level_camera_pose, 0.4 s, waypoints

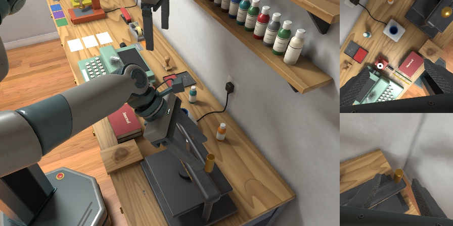R 75 574 396, 63 77 -13, -19 0 -98, 72. L -40 500 814, 0 100 0, -34 0 -94, 128. Camera 943, 0 74 68, 100 0 0
R519644349563577487481500402072 L490625454500600500466500406128

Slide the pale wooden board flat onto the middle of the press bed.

R495658363549587494497495400087
